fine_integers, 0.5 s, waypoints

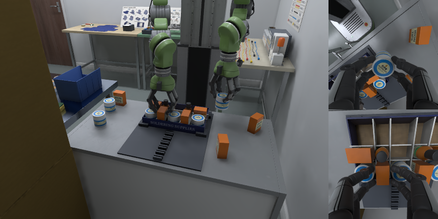R 523 -49 78, -1 -1 -100, 0 100 -1, 35, tips 18 -27 146, 18 25 146, -18 25 147, -18 -26 146. L 435 179 125, 1 0 -100, 60 80 1, 33, tips 19 25 146, 18 -25 146, -18 -24 146, -18 25 146. Base. Camera 1272 188 522, -83 -26 -50, -29 96 -1
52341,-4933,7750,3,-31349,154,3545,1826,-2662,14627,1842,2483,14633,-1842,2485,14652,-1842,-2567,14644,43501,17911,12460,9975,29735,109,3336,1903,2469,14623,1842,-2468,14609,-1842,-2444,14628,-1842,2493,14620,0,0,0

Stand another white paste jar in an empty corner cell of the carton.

52857,-6735,9796,1,-31353,140,4622,1826,-3276,14627,1842,3253,14637,-1842,3284,14655,-1842,-3242,14647,42687,10256,13075,568,31399,-20,1825,1881,1297,14220,1842,-789,14109,-1842,-667,14033,-1842,716,14024,5,13,3
